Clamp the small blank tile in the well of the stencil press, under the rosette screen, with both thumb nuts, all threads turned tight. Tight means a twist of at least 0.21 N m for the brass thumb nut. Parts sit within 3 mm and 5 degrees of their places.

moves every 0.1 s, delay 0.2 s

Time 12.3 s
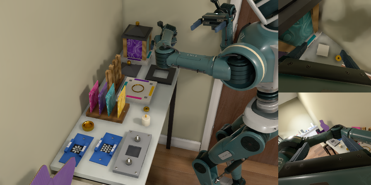C539 R567647546435507424427524564110e623717594 L530719629488579560598500519110e526668522

R502497498 L500503501500500500460
R505494496 L500507501
R510488492 L500514502
R514482489 L499519504
R517477486 L499523505
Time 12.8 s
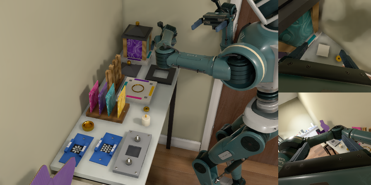C539 R568646545435507424427524564110e622716594 L530720630488579560598500519101e526669522

R518475484 L498524504
R518477484 L499523503500500499500
R516480487e480474506 L499520502
R512485491e488478510 L500516501
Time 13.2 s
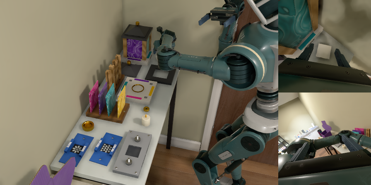C539 R575637539435507424427524564110e613708595 L530729631488579560598500519070e529674524

R507491494e494485511 L500511501
R503496497e498493506 L500507501
L500505500
hold
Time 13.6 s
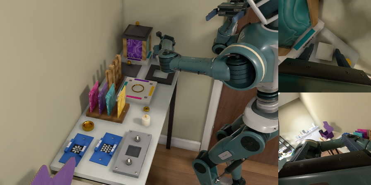C539 R580630535435507424427524564110e607698599 L529736632489579560598499519070e531677526

hold
hold
L502500499500500500474
L503500499
L502500499
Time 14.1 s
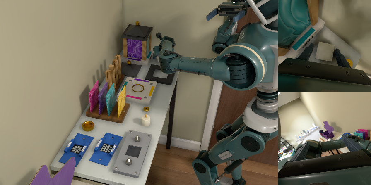C539 R580630535435507424427524564110e607698599 L529738632489579560598499519070e531678526

hold
L500498500
L500494500
L500488500
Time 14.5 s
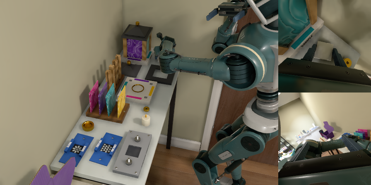C539 R580630535435507424427524564110e607698599 L530738632489579560598499519054e531678525

L500484500
L501482500
L500483500
L500487500
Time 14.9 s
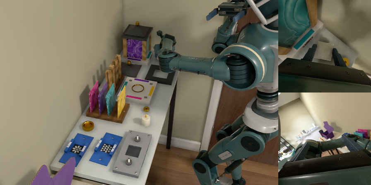C539 R580630535435507424427524564110e607698599 L530733632489579560598499519054e530676525

L500492500
hold
hold
hold
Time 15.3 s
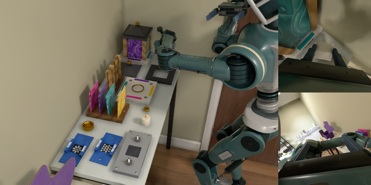C539 R580630535435507424427524564110e607698599 L530728632489579560598499519054e529673525

L499495496
L498488490500499500500
L495478481500496500500e486485484
L494472471499494500500
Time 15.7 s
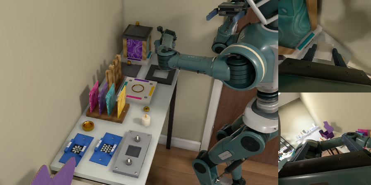C539 R580630535435507424427524564110e607698599 L530727631489579560598499519054e528673524

L492471459499493500500
L490476449500492500500
L488483442500490500500
L487488439499489500500
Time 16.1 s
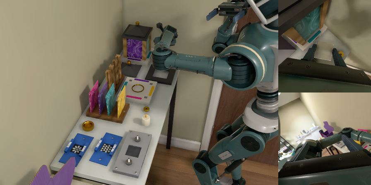C539 R580630535435507424427524564110e608698599 L528716619484579559596500527054e521666514

L487492437499489500500e488491445
L487493436500489500500
L487493436500489500500
L487493437499489500500
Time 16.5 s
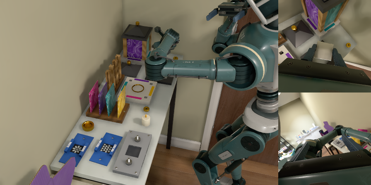C539 R580630535435507424427524564110e607698599 L522710590474579555590499543054e513662485

L488494437499489499500
L487494437499489499500e512493440
L486495436499489500500e518492440
L485495436499489500500e524492440
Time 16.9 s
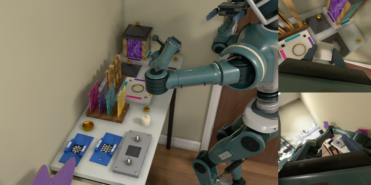C539 R580630535435507424427524564110e607698599 L517707567467579551583499555054e514661466

L482498437499489500500
L479500438500488500500
L478502439500488500500
L479503439499489500500
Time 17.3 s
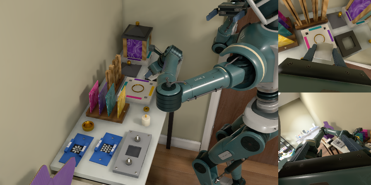C539 R580630535435507424427524564110e607698599 L510705540459579545573499568054e524658440

L482503438499490500500
L485504437500489500500
L489504436500489500500e554494467
L493504437500489500500
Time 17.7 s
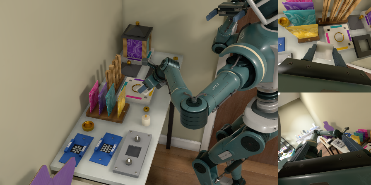C539 R580630535436507424427524564110e607698599 L502707513453580538561499579054e543655419

L496503436500489500500
L498504435499489500500
L497504437499489500500e548493490
L496506442500489500500e540494494
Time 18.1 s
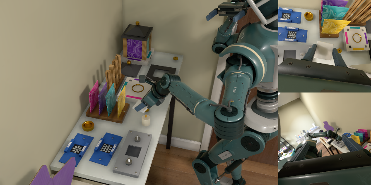C539 R580630535435507424427524564110e608698599 L498708486447580530547498588054e567652407

L495510451500491500500e528496497
L495514461500493500500e517498499
L496518472500495500500e507500500
L497521479e502502500
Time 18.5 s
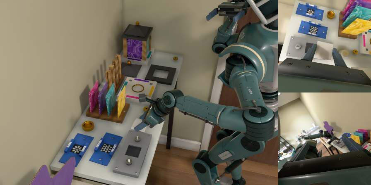C539 R580630535435507424427524564110e608698599 L496711461443580522534498594054e585649403

L497521485500498500500
L498518489500498500500
L498512492
L499507495
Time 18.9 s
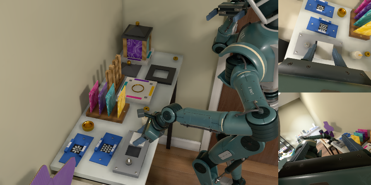C539 R580630535435507424427524564110e608698599 L495720451443580519529498596054e587650403

L500503498
L500501499
hold
hold
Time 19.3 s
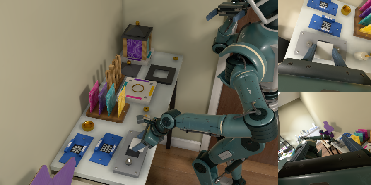C539 R580630535435507424427524564110e608698599 L494724449442580518528498596054e586651403

hold
L499501500
L498503501
L496507501
L493512502
L491515503
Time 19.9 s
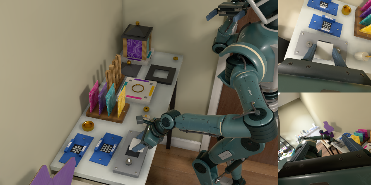C539 R580630535435507424427524564110e608698599 L494725449442580518528498596054e585651403

L492516502
L494514502
L496512501500499500500
L498509500
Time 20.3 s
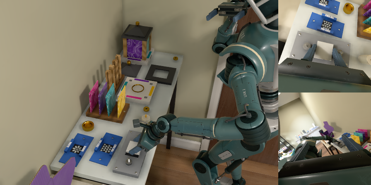C539 R580630535435507424427524564110e608698599 L491731449442580518528498596054e580654404

L499507500
L500505500
L500506500
hold
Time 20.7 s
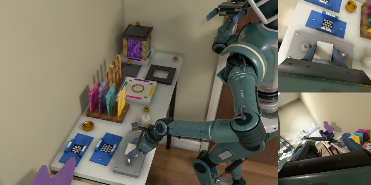C539 R581630535435506424427524564110e608698599 L490735450442579518527498596054e578656404

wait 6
L499504499
hold
hold
L499504498
hold
hold
R498500499 L499501500500500500500
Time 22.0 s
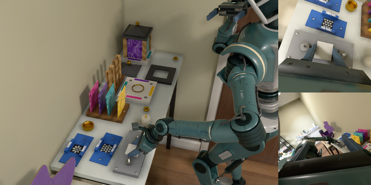C539 R581630535435506424427524564110e608698599 L490735450442579517527499596054e578656404

hold
hold
hold
L500500500
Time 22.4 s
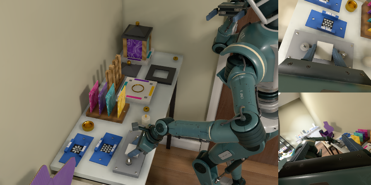C539 R580630535435507424427524564110e608698599 L490735450442579517527499596054e578656404

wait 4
L500500500500500500514
hold
hold
hold
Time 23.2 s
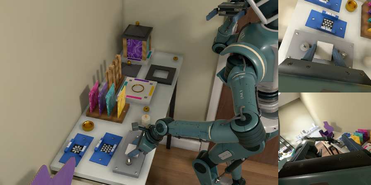C539 R580630535435507424427524564110e608698599 L490735450442579517527499596059e578656404

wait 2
L499498499
L498495499500500499500
L497487499
L492479500500501500516
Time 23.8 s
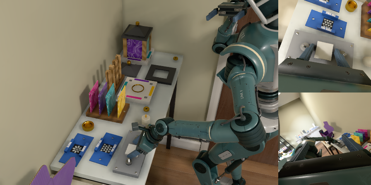C539 R580630535435507424427524564110e608698599 L489734450442579517527499596068e578656404

L481475502
L467476503500501500500
L453482503500501500500
L444488503500502500500
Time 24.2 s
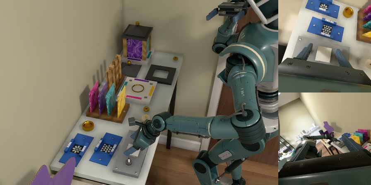C539 R580630535435507424427524564110e608698599 L485727450442580518528499596082e576653404

L439493504500502501500
L441498504500502501500
L446503504
L454507503500501501500
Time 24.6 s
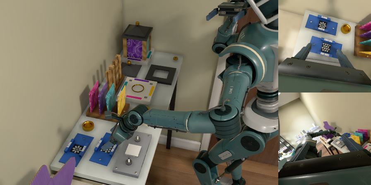C539 R580630535435507424427524564110e608698599 L459721451443580520531499595084e554654412

L465508502
L475507500499501501500
L485506499
L492504499
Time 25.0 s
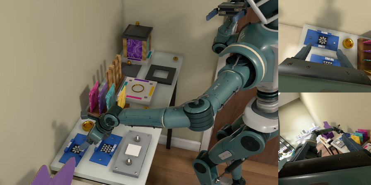C539 R580630535435507424427524564110e608698599 L443723453443579521532498595084e543656420

L496502499
L499501500
hold
hold
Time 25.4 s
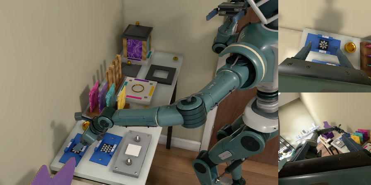C539 R580630535435507424427524564110e608698599 L438724453442579520533500594084e539657423

hold
L500503500
L500507500
L500513500
L500518499500499500500
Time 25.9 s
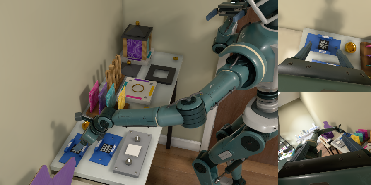C539 R580630535435507424427524564110e608698599 L438725453442579520533500595084e539657423

L500521499
L500520500
L500516500
L500512500
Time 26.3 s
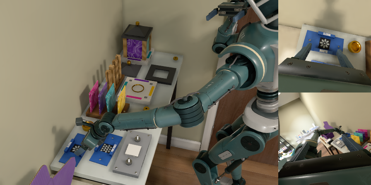C539 R580630535435507424427524564110e608698599 L438732453442579520532500595084e537658425

L500508500
L500504500
L500502500
hold
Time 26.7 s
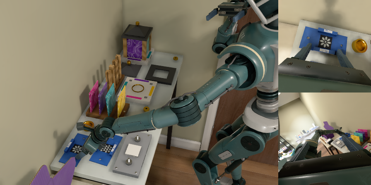C539 R580630535435507424427524564110e608698599 L438737453442579520532500595084e535659427

hold
L500500500500500500475
hold
hold
hold
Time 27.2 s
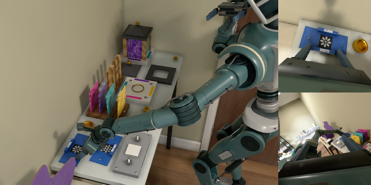C539 R580630535435507424427524564110e608698599 L438738453442579520532500595080e535659427

hold
hold
L500499500
L500497500
L500492500
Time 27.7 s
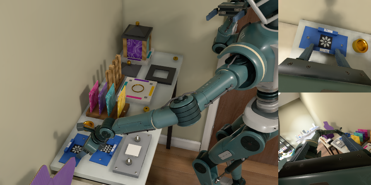C539 R580630535435507424427524564110e608698599 L438738453442579520532500595069e535659427

L500486500
L500482500
L500482500
L500485500
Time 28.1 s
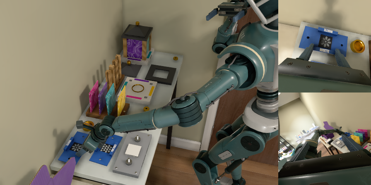C539 R580630535435507424427524564110e608698599 L438734453442579520532500595069e536658426

L500489500
L500494501
L500498500
hold
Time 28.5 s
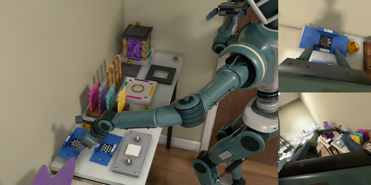C539 R580630535435507424427524564110e608698599 L438728453442579520532500595069e538657424

hold
L505497498
L513494496
L525489492500499500500e523496480
L537485489e535496473
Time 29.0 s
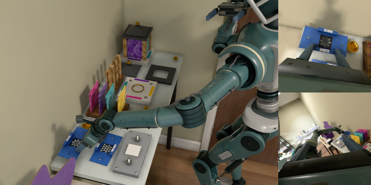C539 R580630535435507424427524564110e608698599 L440727452442579520532500595069e539657423

L547483486500499500500e545496470
L554483484500499500500e553494472
L557487483500499500500e554492477
L558491483500499499500e557492481
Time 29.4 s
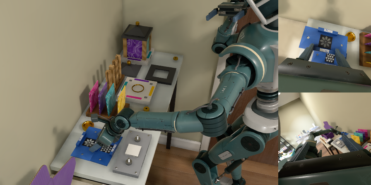C539 R580630535435507424427524564110e608698599 L460720446442579518530500595069e559654410

L557497483500498499500
L555501484
L549505485
L541507487501499500500
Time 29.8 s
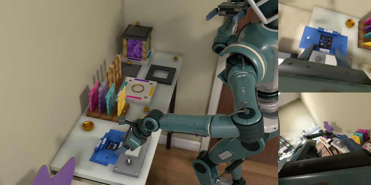C539 R580630535435507424427524564110e608698599 L484718439441579517528500596069e582650404

L532508490e530498501
L523507494e522499501
L514506496e513499501
L508504497e506500501
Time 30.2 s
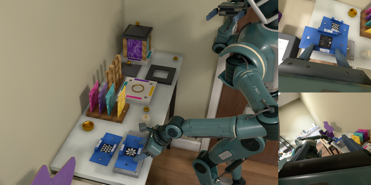C539 R580630535435507424427524564110e608698599 L498721435441579517527499596069e596648403

hold
L501500500
hold
hold
